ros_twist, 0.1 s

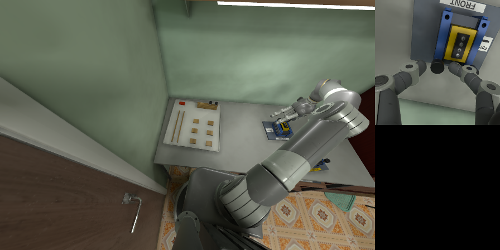R 670 -413 109, -1 0 -100, -35 94 0, 37, tips 0 -31 175, 30 126 155, 0 29 178, -30 126 155. Base. Camera 7 173 835, 52 13 -85, 24 -97 0

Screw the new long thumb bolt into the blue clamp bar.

twist: {linear: {x: -0.001, y: 0.002, z: -0.005}, angular: {x: 0.00, y: 0.00, z: 0.05}}
gripper: {position: 0.036}
thumb: {thumb_x: 0.000, thumb_y: 0.000, thumb_z: 0.000}
index: {index_x: 0.000, index_y: 0.000, index_z: 0.000}
middle: {middle_x: 0.000, middle_y: 0.000, middle_z: 0.000}
ring: {ring_x: 0.000, ring_y: 0.000, ring_z: 0.000}
cmd_vel: {linear: {x: 0.000, y: 0.000}, angular: {z: 0.00}}
